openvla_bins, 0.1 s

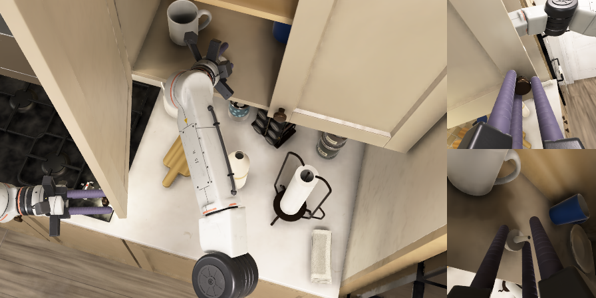R -4 -234 1252, 28 -45 84, 26 -81 -52, 45. L -259 112 1098, 100 -2 6, 3 99 -15, 32. Camera 1582, 4 -39 -92

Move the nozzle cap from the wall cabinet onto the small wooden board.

124 138 123 128 128 128 90 128 128 128 128 128 128 1
